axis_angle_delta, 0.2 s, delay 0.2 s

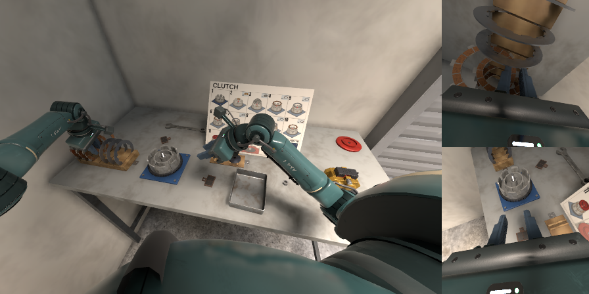R 464 -96 166, 50 58 -65, 76 -65 1, 33. L 704 298 82, 27 15 -95, -88 45 -18, 17. Base. Head -19 44. Camera 107 -27 534, 68 -24 -69, -33 -94 0

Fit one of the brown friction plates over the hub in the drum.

left position: 0.0 0.1 3.3; rotation: 0.05 -0.82 0.57 0.1; gripper: 0.0
base: 0.0 0.0 0.0
head: 0.1 -0.1
